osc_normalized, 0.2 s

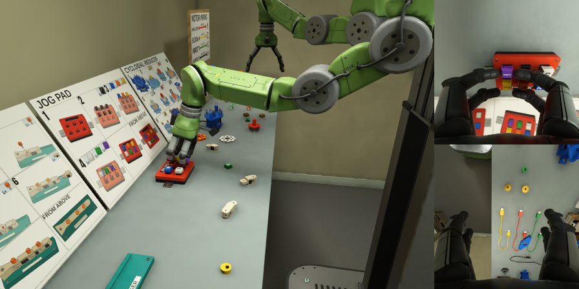R 376 -513 206, 0 0 -100, 99 12 0, 126, tips 18 -74 147, 18 74 147, -18 74 147, -18 -74 147. L 581 78 32, 25 0 -97, 2 100 0, 20, tips 19 18 131, 18 -18 131, -18 -18 130, -18 18 130. Base. Camera 300 885 445, 19 -90 -40, -98 -20 -1

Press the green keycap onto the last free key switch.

[0.000, 0.000, 0.000, 0.000, 0.000, 0.000, -1.00, 0.000, 0.000, 0.000, 0.000, 0.000, 0.000, 0.000, 0.000, 0.000, 0.000, 0.000, 0.000, -0.007, -0.002, 0.083, 0.000, 0.000, 0.000, 0.62, -0.006, 0.013, 0.000, 0.000, -0.010, -0.001, 0.000, -0.012, 0.000, 0.000, 0.012, 0.000, 0.000, 0.000, 0.000]
